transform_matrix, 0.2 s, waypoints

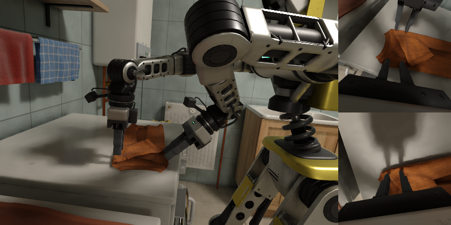R 522 81 889, 3 1 -100, 6 -100 0, 26. L 383 77 884, 73 4 -68, 5 -100 0, 26. Base. Camera 412 627 1120, -4 -98 -22, -100 2 8
right matrix: 0.998 0.057 0.028 0.522 0.057 -0.998 0.006 0.081 0.028 -0.005 -1.000 0.889; gripper: 0.026
left matrix: 0.683 0.052 0.729 0.383 0.034 -0.999 0.039 0.077 0.730 -0.002 -0.684 0.884; gripper: 0.026
base: 0.000 0.000 0.000

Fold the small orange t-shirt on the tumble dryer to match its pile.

right matrix: 0.994 0.057 0.094 0.523 0.056 -0.998 0.005 0.095 0.094 0.001 -0.996 0.930; gripper: 0.032
left matrix: 0.684 0.053 0.728 0.376 0.037 -0.999 0.038 0.088 0.729 0.001 -0.685 0.914; gripper: 0.032
